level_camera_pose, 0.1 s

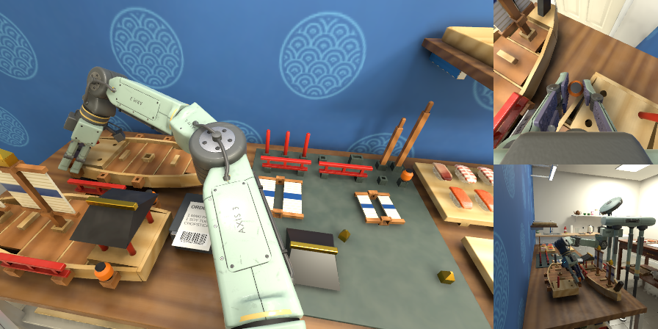R -473 405 492, -60 77 -23, -36 0 93, 24. Base. Head 29 40. Camera 498, 0 64 76, 100 0 0
R382601373440577477464500593024 B500500500 E500500

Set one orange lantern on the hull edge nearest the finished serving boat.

R382602373440577476464501593036
